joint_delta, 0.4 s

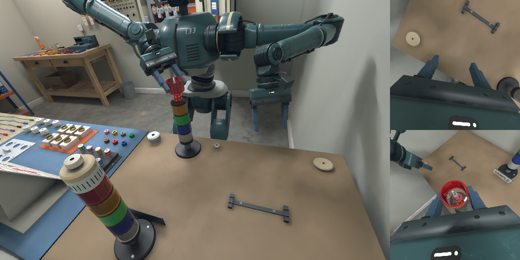R joints 134 17 -117 120 -99 23 57, 390 104 286, 34 66 -67, 88 -47 -1, 55. L joints 82 95 -84 133 -111 78 60, 365 404 148, 34 16 -93, 34 -94 -4, 74. Torso joints 373. Base. Camera 857 391 500, -71 -37 -60, -37 92 -13

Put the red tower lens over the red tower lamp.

R498499498502489500509496 L423495440440287523789500 B500500500
